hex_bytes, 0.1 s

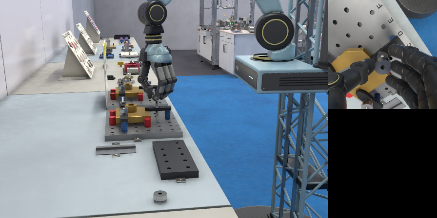R -32 306 1329, 3 100 -3, 81 -4 -58, 24, tips 0 -24 176, 30 18 177, 0 23 179, -30 17 177. Base. Camera 427, 0 27 96, 100 1 0

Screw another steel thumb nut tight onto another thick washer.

7FD801812800800800F11800800800800800800800800800800800800800800800
